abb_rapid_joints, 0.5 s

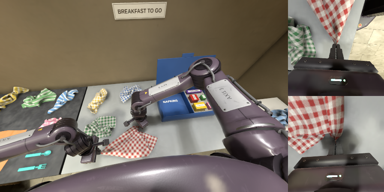R joints 88 11 -122 98 -58 -6 55, 385 -19 12, 0 0 -100, 86 52 0, 3. L joints 64 71 -99 137 -71 -30 61, 248 232 51, 0 -1 -100, -100 1 0, 2. Torso joints 768. Base. Head -8 52. Camera 129 -8 672, 61 -9 -79, -14 -99 0
T_ROB_R: MoveAbsJ [88.4,10.6,-122.1,97.6,-57.6,-5.7,54.8], vmax, fine, tool0;
T_ROB_R: g_MoveTo 2.8;
T_ROB_L: MoveAbsJ [64.2,70.8,-99.3,136.8,-71.2,-30.0,61.0], vmax, fine, tool0;
T_ROB_L: g_MoveTo 1.8;
Set_torso [767.6];
Set_base [0.0,0.0,0.0];
Set_head [-8.0,51.9];

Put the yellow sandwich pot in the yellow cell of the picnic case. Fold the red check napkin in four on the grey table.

T_ROB_R: MoveAbsJ [91.1,13.9,-120.0,101.8,-60.4,-4.7,58.2], vmax, fine, tool0;
T_ROB_R: g_MoveTo 0.0;
T_ROB_L: MoveAbsJ [67.6,67.7,-96.3,136.4,-76.4,-25.3,65.5], vmax, fine, tool0;
T_ROB_L: g_MoveTo 0.0;
Set_base [-0.1,0.1,0.0];
